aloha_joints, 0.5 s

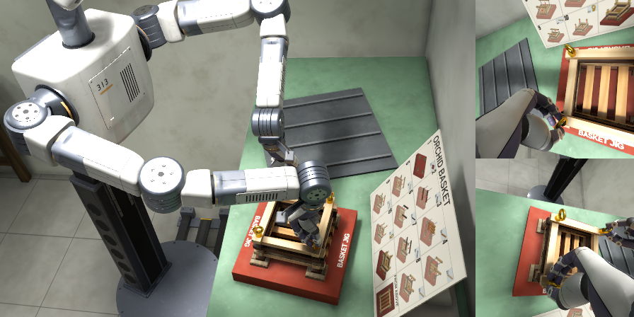R joints 76 -1 -83 35 -94 86 52, 665 -27 178, 46 -8 -88, -84 28 -47, 5, tips 15 37 123, 23 58 124, 6 55 121, -10 42 57, -22 41 52. L joints 99 27 -123 101 -93 69 -53, 488 109 177, -33 -35 -88, -49 -74 47, 9, tips 16 -35 124, 24 -60 125, 6 -58 124, -10 -42 57, -22 -41 51. Torso joints 841. Base. Camera 968 -679 1198, -43 57 -70, 86 49 -12
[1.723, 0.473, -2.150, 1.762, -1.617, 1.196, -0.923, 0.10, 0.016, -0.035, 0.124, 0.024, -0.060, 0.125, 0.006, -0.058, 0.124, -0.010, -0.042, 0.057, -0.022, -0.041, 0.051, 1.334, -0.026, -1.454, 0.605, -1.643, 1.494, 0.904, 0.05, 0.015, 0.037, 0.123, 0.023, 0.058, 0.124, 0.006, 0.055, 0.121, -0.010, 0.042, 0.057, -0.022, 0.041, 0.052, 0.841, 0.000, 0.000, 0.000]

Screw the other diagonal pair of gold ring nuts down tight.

[1.730, 0.474, -2.151, 1.758, -1.687, 1.128, -1.447, 0.09, 0.017, -0.035, 0.124, 0.024, -0.060, 0.124, 0.006, -0.058, 0.124, -0.010, -0.041, 0.058, -0.022, -0.041, 0.052, 1.329, -0.018, -1.435, 0.636, -1.660, 1.403, 1.472, 0.08, 0.015, 0.035, 0.123, 0.023, 0.060, 0.125, 0.006, 0.061, 0.125, -0.010, 0.041, 0.061, -0.022, 0.041, 0.054, 0.842, 0.000, 0.000, 0.000]
